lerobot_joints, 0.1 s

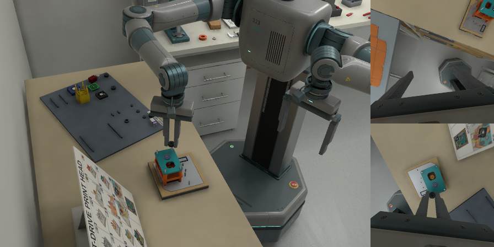R joints 95 14 -93 85 -86 89 -141, 642 1 128, 1 0 -100, 53 -85 0, 19. L joints 110 66 -88 124 109 -102 61, 454 347 251, 0 0 -100, 0 -100 0, 128. Torso joints 641. Base. Camera 1342 647 1043, -58 -49 -66, -67 74 4
{"right_j1.pos": 95.0, "right_j2.pos": 13.6, "right_j3.pos": -92.5, "right_j4.pos": 84.5, "right_j5.pos": -85.8, "right_j6.pos": 88.6, "right_j7.pos": -141.1, "right_grip.pos": 15, "left_j1.pos": 110.3, "left_j2.pos": 65.6, "left_j3.pos": -87.5, "left_j4.pos": 124.3, "left_j5.pos": 109.0, "left_j6.pos": -102.3, "left_j7.pos": 61.0, "left_grip.pos": 100, "t1.pos": 641.2, "forward.pos": 0.0, "left.pos": 0.0, "turn_left.pos": 0.0}

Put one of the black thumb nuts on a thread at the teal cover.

{"right_j1.pos": 94.9, "right_j2.pos": 13.7, "right_j3.pos": -92.6, "right_j4.pos": 84.7, "right_j5.pos": -85.8, "right_j6.pos": 88.6, "right_j7.pos": -140.9, "right_grip.pos": 0, "left_j1.pos": 110.3, "left_j2.pos": 65.6, "left_j3.pos": -87.5, "left_j4.pos": 124.3, "left_j5.pos": 109.0, "left_j6.pos": -102.3, "left_j7.pos": 61.0, "left_grip.pos": 100, "t1.pos": 641.2, "forward.pos": 0.0, "left.pos": 0.0, "turn_left.pos": 0.0}
